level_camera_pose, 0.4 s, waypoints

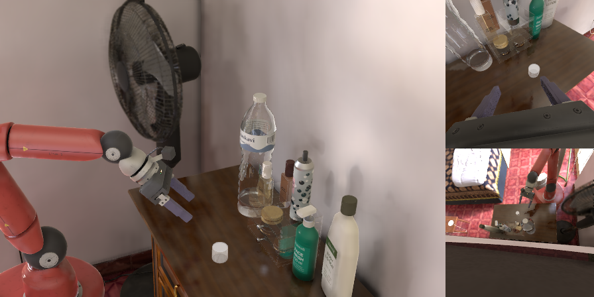R -69 839 1168, 73 69 -6, -1 -7 -100, 83. Camera 1619, 1 50 86, 100 -2 0
R483710542573569494499493400083

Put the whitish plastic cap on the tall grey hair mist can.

R493718527580557485482500402083
